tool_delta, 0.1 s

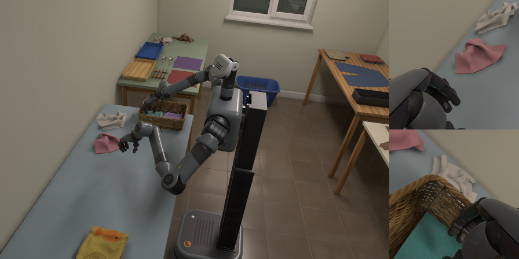R -214 1223 1946, 5 100 0, -100 5 2, 31, tips 17 23 123, 26 71 124, 6 71 124, -15 71 121. L -263 1135 1393, 1 100 0, 87 -1 -49, 35, tips 17 -21 123, 26 -73 124, 6 -73 124, -15 -73 121. Base. Camera 2098, 5 57 82, 100 -9 0

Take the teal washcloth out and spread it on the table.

R500500501500500500499t500501500i500499500m500499500r500499500 L500500500500500500499t500500500i500500500m500500500r500500500 B500500500
